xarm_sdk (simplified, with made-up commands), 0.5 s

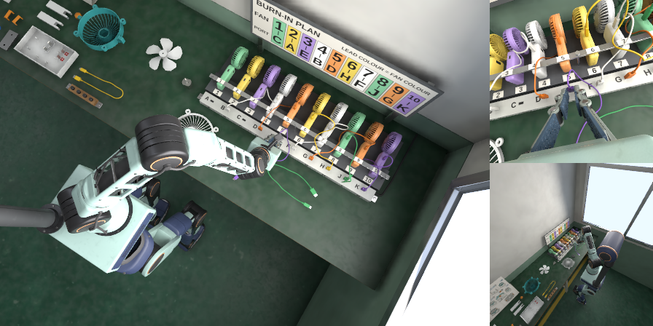R 521 -307 69, 59 -1 -80, 0 -100 1, 15. Base. Camera 200 -396 1232, 16 12 -98, 52 -85 -1
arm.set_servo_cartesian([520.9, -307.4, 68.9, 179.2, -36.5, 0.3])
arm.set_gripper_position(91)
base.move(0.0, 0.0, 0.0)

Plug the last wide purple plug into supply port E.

arm.set_servo_cartesian([522.6, -307.6, 55.5, 179.7, -36.2, 0.0])
arm.set_gripper_position(2)
base.move(0.0, 0.2, 0.0)
